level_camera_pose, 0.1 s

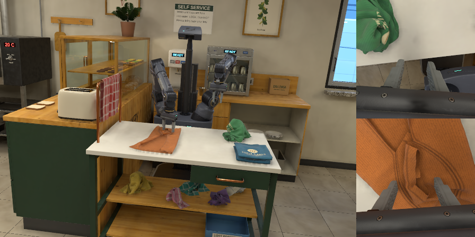R -28 637 2018, 0 100 0, -84 0 54, 65. L 296 441 2112, 0 100 1, -95 0 32, 40. Base. Camera 1452, 2 27 96, 100 -6 0
R493659755500600500416500554065 L574610778500600501405500532040 B500500500

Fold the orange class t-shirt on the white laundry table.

R497659752
